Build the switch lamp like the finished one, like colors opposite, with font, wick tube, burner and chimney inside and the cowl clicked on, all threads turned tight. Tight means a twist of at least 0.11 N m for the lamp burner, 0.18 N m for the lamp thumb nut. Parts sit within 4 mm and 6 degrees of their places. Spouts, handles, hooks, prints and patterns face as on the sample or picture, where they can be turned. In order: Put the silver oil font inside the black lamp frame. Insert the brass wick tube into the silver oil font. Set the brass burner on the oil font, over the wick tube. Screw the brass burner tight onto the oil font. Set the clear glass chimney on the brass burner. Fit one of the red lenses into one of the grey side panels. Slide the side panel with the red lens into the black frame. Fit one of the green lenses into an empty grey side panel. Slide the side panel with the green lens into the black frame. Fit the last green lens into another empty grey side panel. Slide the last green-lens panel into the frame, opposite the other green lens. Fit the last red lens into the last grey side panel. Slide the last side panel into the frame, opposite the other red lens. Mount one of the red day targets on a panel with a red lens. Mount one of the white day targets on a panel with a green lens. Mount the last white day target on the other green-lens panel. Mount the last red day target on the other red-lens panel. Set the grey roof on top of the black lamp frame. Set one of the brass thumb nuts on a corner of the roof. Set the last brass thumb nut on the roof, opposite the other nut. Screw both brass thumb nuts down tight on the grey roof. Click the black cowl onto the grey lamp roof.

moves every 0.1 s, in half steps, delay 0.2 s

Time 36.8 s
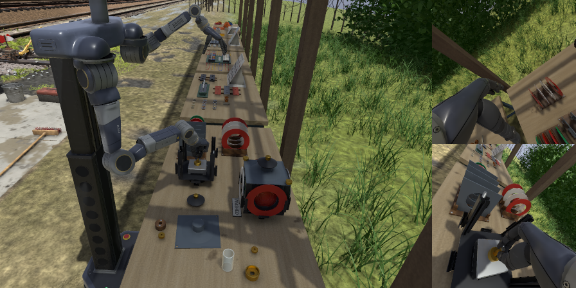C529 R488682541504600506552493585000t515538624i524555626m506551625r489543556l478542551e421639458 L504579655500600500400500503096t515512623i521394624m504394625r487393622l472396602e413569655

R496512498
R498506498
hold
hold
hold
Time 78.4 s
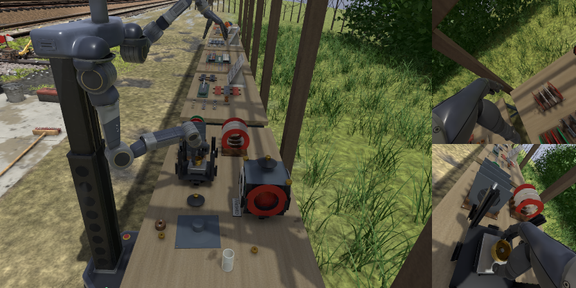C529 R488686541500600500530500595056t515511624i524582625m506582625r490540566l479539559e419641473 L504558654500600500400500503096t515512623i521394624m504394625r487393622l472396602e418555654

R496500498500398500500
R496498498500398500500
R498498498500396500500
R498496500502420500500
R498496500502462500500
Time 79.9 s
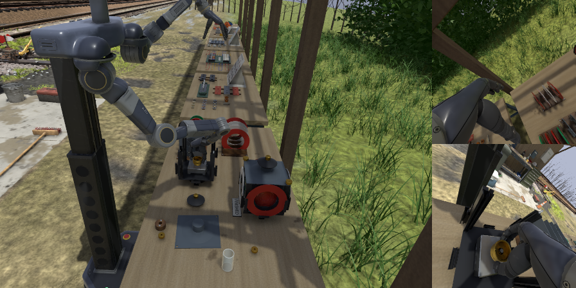C529 R488686541500600501415499552046t515516624i524577626m506577625r490540566l479539559e455624482 L504558655500600500400500503096t515512623i521394624m504394625r487393622l472396602e418555654

Rt500501500i500499500m500499500
Rt501509499i499498499m500496499r500500499l500500499
Rt501515498i499495499m500493498r500500497l501500497
Rt501517497i499493499m500493498
Rr500500497l501501497
Rt501516497i499491499m500492498r500500497l501501497
R496498498500506500500
R496500498500542500500r500500497l500500498
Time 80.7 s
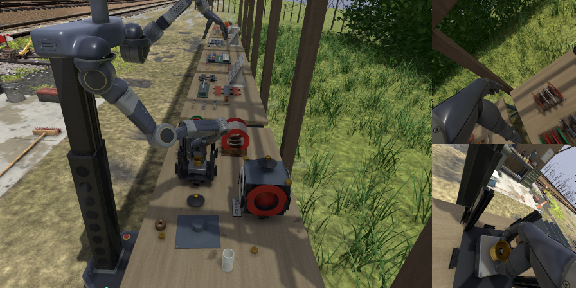C529 R488686541500600501415499552043t515518624i524575625m506576625r490540563l479539556e455625482 L504558655500600500400500503096t515512623i521394624m504394625r487393622l472396602e418555654

R496500498500582500500
R496500496500600500500r499501497l500500498
R496500496500602500500
R496500498498602500500
R496500498498604500500r500501499l500501499
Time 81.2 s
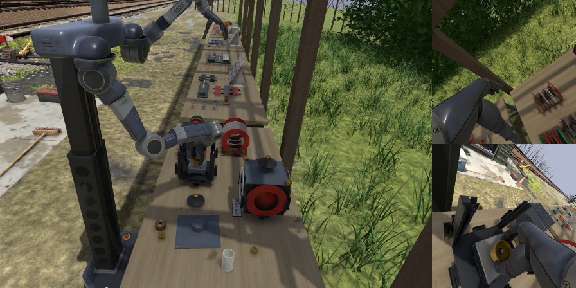C529 R488686541500600501450499587042t514518624i524575626m507575625r490540559l479540553e442633475 L504558655500600500400500503096t515512623i521394624m504394625r487393622l472396602e418555654

R496500498500604500500
R496500498500602500500
R496500498500594500500r500501499l500501499
R496500498500586498500
R496500498498582500500
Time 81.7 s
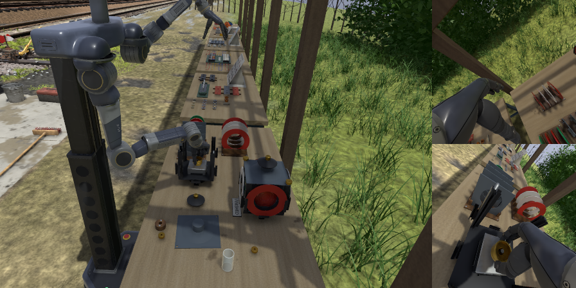C529 R488686541499600500543500590042t514518624i524575626m507575625r490542557l478541552e416642473 L504558655500600500400500503096t515512623i521394624m504394625r487393622l472396602e418555654

R496500500498582500500
R496500500498582500500
R496500500498584500500
R496500500498588500500
R496500500498594500500
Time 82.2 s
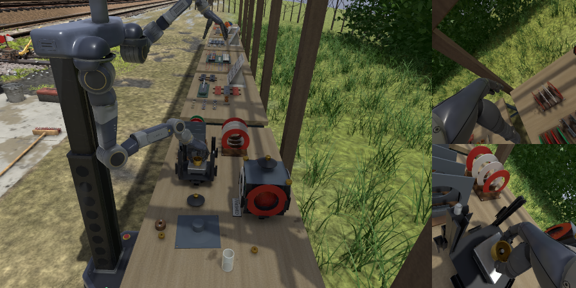C529 R488686541499600501594500534042t514518624i524575626m507576625r490542556l478542551e410642473 L504558655500600500400500503096t515512623i521394624m504394625r487393622l472396602e418555654

R496500500498600500500
R498500500498602500500t503516497m499491498
R498500500498602502500
R496498500498572502500
R496498500500532500500
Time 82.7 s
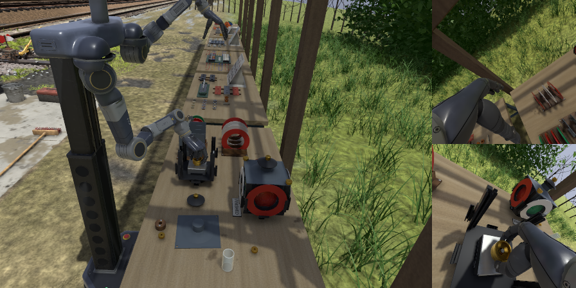C529 R488686541500600501586500448042t514518624i524575626m506575625r490542556l478542551e427639485 L504558654500600500400500503096t515512623i521394624m504394625r487393622l472396602e418555654

hold
R496498498500500502500
hold
Rt501514498i499492499m500493499
Rt500507499i500497499m500497499
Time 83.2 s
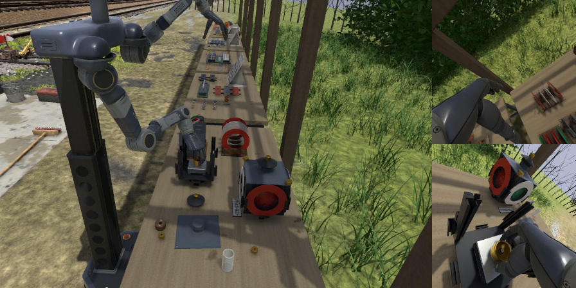C529 R488686541500600501564500423042t516518624i524575626m506575625r490542556l478542551e433636492 L504558654500600500400500503096t515512623i521394624m504394625r487393622l472396602e418555654

Rt499500500i500501500m500501500
Rt500498500i500502500m500502500
R498498498t500497500i500502500m500502500
Rt500496500i500503500m500503500
Rt500495500i500506500m500505500r500498502l500499501
Ri500504500r500498506l501498505
Rl500499504
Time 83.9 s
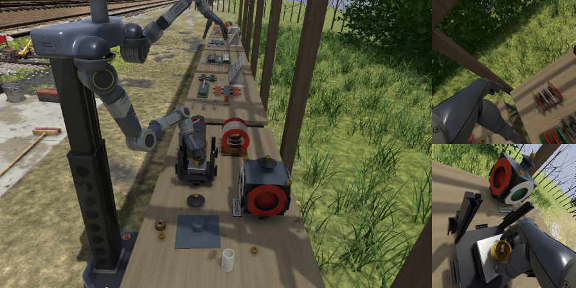C529 R487686541500600500564500423049t516515624i524578626m506578625r490542556l478542551e433636493 L504558655500600500400500503096t515512623i521394624m504394625r487393622l472396602e418555654

Rl500499503
Rt499500500r500500502l500500502
Rr500500502
R498498498500498500500r500500502l500500502
R498500498500470500500r500500502
R498502496500428500500r500500502l500500502
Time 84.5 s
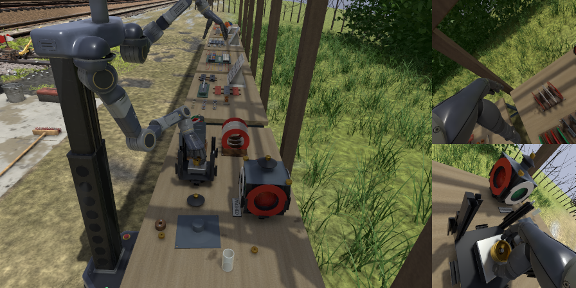C529 R487686541500600500564500423056t515511624i524582626m506582625r490540563l478540556e433636493 L504558655500600500400500503096t515512623i521394624m504394625r487393622l472396602e418555654

R496502496502404498500r500500502
R496500496502398498500
R496498496500402498500l501500501
R498498498500406498500
R500498500502412498500
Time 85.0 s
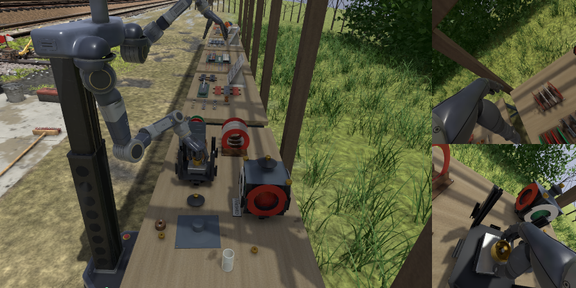C529 R487687541499600500597501477056t515511624i524582626m506583625r490540566l478540559e421641479 L504558654500600500400500503096t515512623i521394624m504394625r487393622l472396602e418555654

R500498498502416498500l500499501
R500500496500418498500
R498500496500418500500
R498498496500416500500
R498498498500412498500
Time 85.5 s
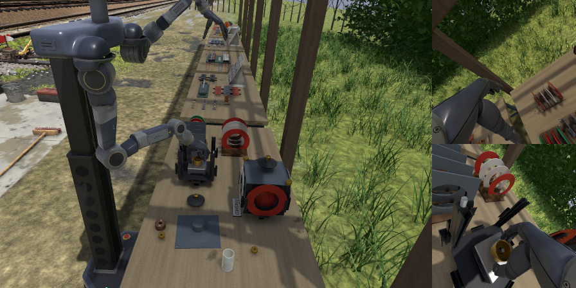C529 R487687541500600500583500555056t515511624i524582626m506583625r490540566l479539560e409642473 L504558655500600500400500503096t515512623i521394624m504394625r487393622l472396602e418555654

R498500498502406498500e572492493
R498500498502400500500
R500500498500396500500
R498498500500396500500
R496498498500396500500
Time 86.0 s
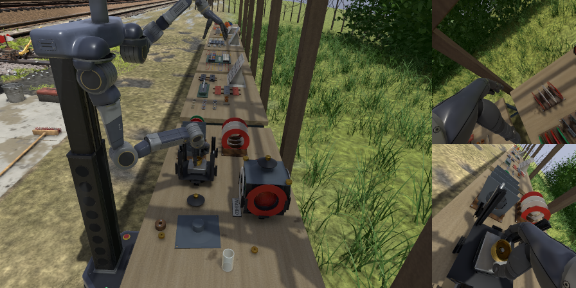C529 R488687541500600500514500599056t515511624i524582626m506583625r490540566l478539560e423640472 L504558655500600500400500503096t515512623i521394624m504394625r487393622l472396602e418555654

R496498498500396500500
R498498500500398500500
R498496500500418500500
R498496498502458500500
hold
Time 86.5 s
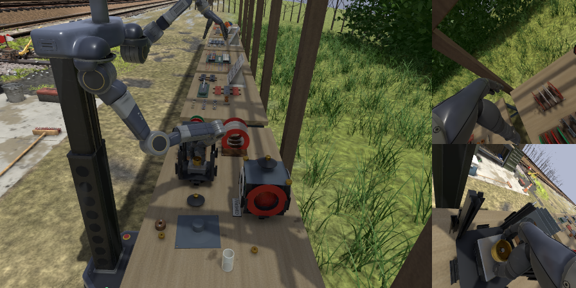C529 R488687541500600500426500567056t515511624i524582626m506583625r490540566l478539560e452628478 L504558655500600500400500503096t515512623i521394624m504394625r487393622l472396602e418555654

hold
hold
hold
Rt500508500i500493500m501492500
Rt500502500i500499500m501499500
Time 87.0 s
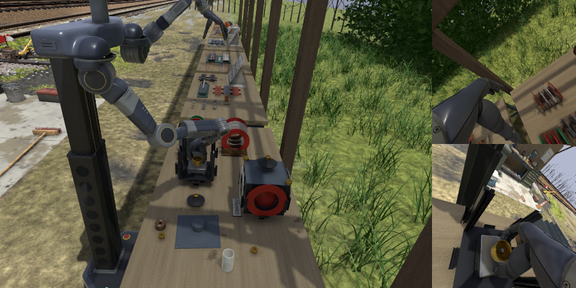C529 R488686541500600501415499552056t515511624i524582626m506583625r490540566l478539560e456624481 L504558654500600500400500503096t515512623i521394624m504394625r487393622l472396602e418555654

Rt501507500i500497500m500497500r500500499l500501499
Rt500504500i500494500r499500500
Ri500495500m500499500
Rt500499500i500499500r500500501l501500500
Rt501506499i499497499m500497499r500500499
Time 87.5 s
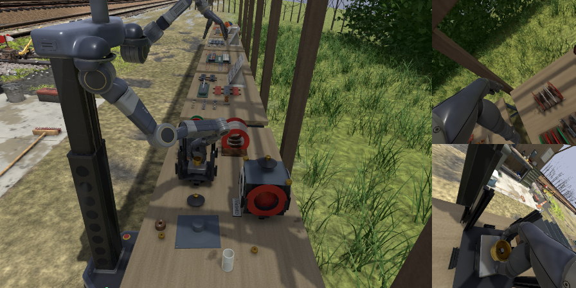C529 R488686541500600501415500553046t515517624i524578626m506579625r490540566l478539559e456624481 L504558655500600500400500503096t515512623i521394624m504394625r487393622l472396602e418555654

Rt501512498i499494499m500494499r500500497l501500498
Rt501516497i499492498m500492498r500500497
Ri499492499r500500497l501500497
Rt501515497i499491498m500492498r500500497
Ri499491499l500500498
R498498498500518500500r500500497l500500498
R498500498498558500500l500500498
R496500498500590500500r500501497l500501498
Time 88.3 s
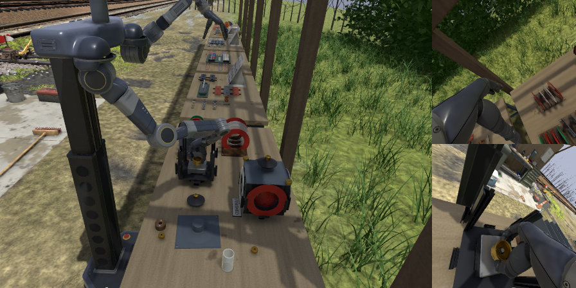C529 R488687541500600501416500554042t515519624i524576625m506577625r490540561l479540555e456624481 L504558655500600500400500503096t515512623i521394624m504394625r487393622l472396602e418555654

R496500498500602500500
R496500498500602500500r500501498l500501498
R496500498500602500500
R498500498500602500500
R498500500500602500500r500501499l500501499
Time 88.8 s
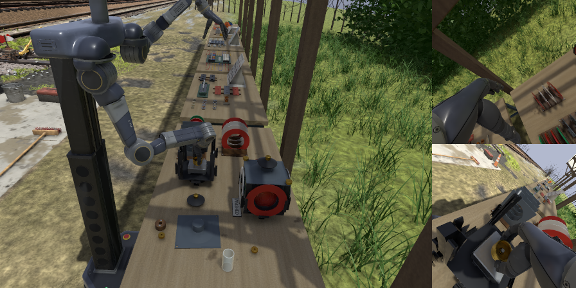C529 R488687541500600500485500599042t514519624i524576625m506577625r490541558l478541552e435637472 L504558654500600500400500503096t515512623i521394624m504394625r487393622l472396602e418555654

R498500498500598500500
R496500498500590500500
R496500500500584500500r500501499
R496500500500582500500
R498500500500582500500
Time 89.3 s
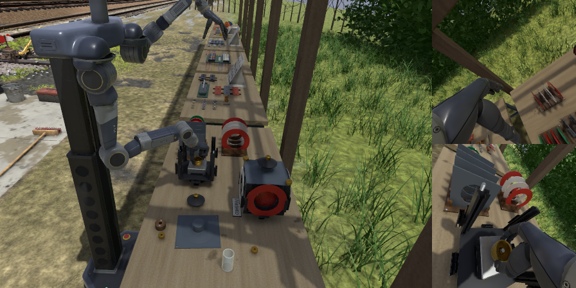C529 R487687541500600500568500573042t514519624i524576625m506577625r490542557l478542551e411642473 L504558655500600500400500503096t515512623i521394624m504394625r487393622l472396602e418555654

R498500500498584500500
R498500500498586500500
R498500498500590500500
R498500498500596500500
R498500498498602502500
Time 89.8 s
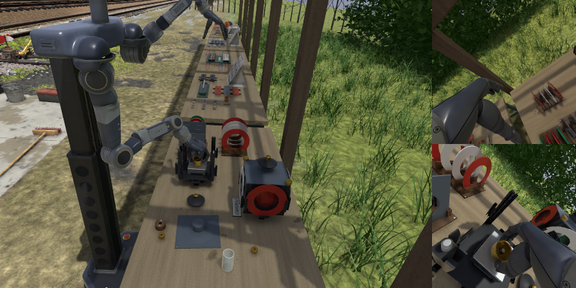C529 R487687541500600501600500504042t514519624i524576625m506577625r490542556l478542551e414642474 L504558654500600500400500503096t515512623i521394624m504394625r487393622l472396602e418555654

R500498498500604502500
R498498500500594500500
R496498500500556500500
hold
hold
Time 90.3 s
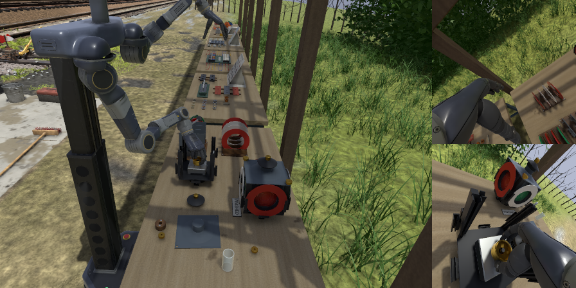C529 R488687542501600500567500425042t514519624i524576626m506577625r490542556l478542551e432636490 L504558655500600500400500503096t515512623i521394624m504394625r487393622l472396602e418555654

hold
R498498498500500500500t502511498i499494499m500495499
Rt500503500i500498500m500499500
Rt499499500i500501500m500501500
Rt499498500i500502500m500502500
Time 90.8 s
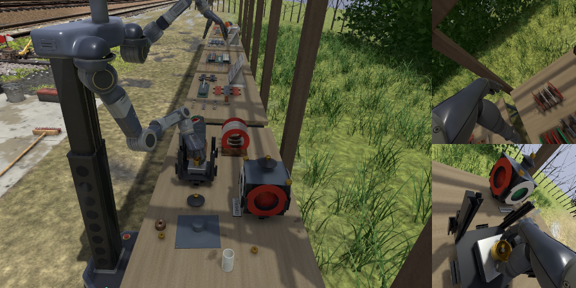C529 R487687541500600500564500423042t515519624i524576626m506577625r490542556l478542551e433635492 L504558655500600500400500503096t515512623i521394624m504394625r487393622l472396602e418555654

Rt500497500i500503500m500503500
Rt500495500i500505500m500504500
Rt500495500m500504500r500498503l500500503
Rm500502500r500498506l501498505
Rt501498500r500498505l501497504
Rl501498504
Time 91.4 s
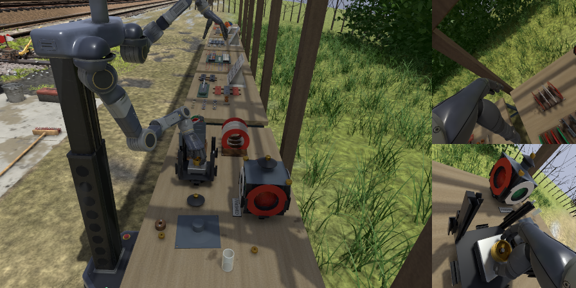C529 R487687542500600500564500423054t514513624i524582626m506582625r490541558l478542553e434635492 L504558655500600500400500503096t515512623i521394624m504394625r487393622l472396602e418555654

Rr500500502l500500503
Rr500500502
R498498496500490500500r500500502l500500502
R498498496500454500500r500500502
R498500496500416500500r500500502
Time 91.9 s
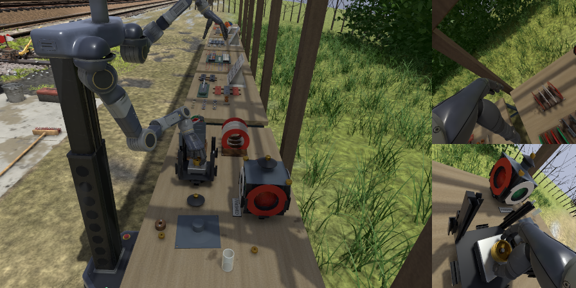C529 R488687542500600500565500424056t515512624i524582626m506582625r490540563l478540558e434635492 L504558655500600500400500503096t515512623i521394624m504394625r487393622l472396602e418555654

R496500496500400500500r500500502
R494498496502400500500
R496498496502404498500
R498500498502408498500
R500500500500412498500
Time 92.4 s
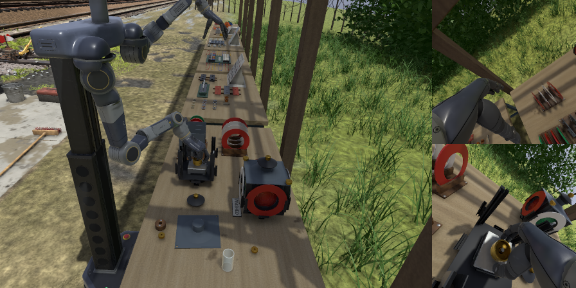C529 R487687541499600500600501493056t515511624i524582626m506582625r490540566l479539559e420641477 L504558654500600500400500503096t515512623i521394624m504394625r487393622l472396602e418555654

R500498498500416498500
R500498496500418498500
R498500496502418500500
R500500496502418500500
R498500498500410498500
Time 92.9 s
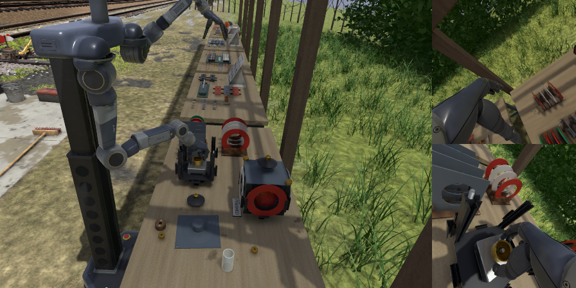C529 R487687541500600500575500567056t515511624i524582626m506582625r490540566l479539559e409642473 L504558655500600500400500503096t515512623i521394624m504394625r487393622l472396602e418555654

R498498498500402498500
R498498498500398500500
R498498498500396500500
R498498500502396500500
R498498500500396502500
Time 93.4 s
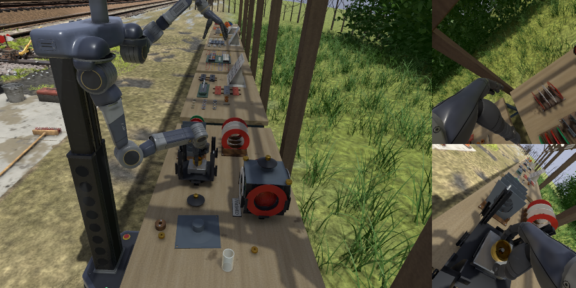C529 R488687541500600500497500600056t515511624i524582626m506582625r490540566l479539559e425640472 L504558655500600500400500503096t515512623i521394624m504394625r487393622l472396602e418555654

R496498498500396500500
R498498498500400500500
R498498500502434500500
R498496500502474500500
hold
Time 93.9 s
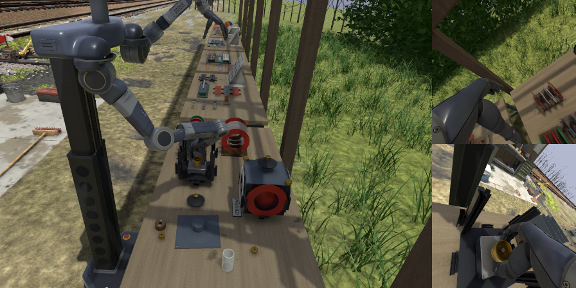C529 R488687541500600500418500557056t515511624i524582626m506582625r490540566l479539559e453626480 L504558655500600500400500503096t515512623i521394624m504394625r487393622l472396602e418555654

hold
hold
hold
R498500498t500507500i500494500m500494500
Rt500502500i500499500m500498500
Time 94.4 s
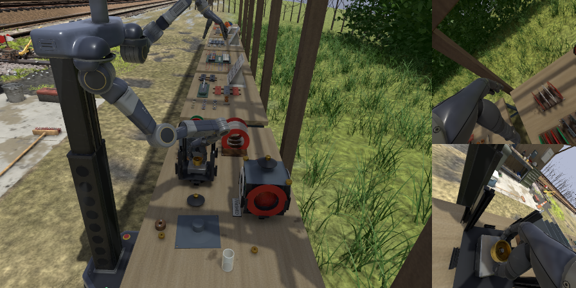C529 R488686541500600501415499552056t515511624i524582626m506582625r490540566l479539559e456624482 L504558654500600500400500503096t515512623i521394624m504394625r487393622l472396602e418555654

Rt500507500i499497500m500497500r500500499
Rt500504500i500495500m500495500r499500500
Rm500495500
Rt500499500i500494500m500495500r500500501
Rt500505499i499498499m500499499
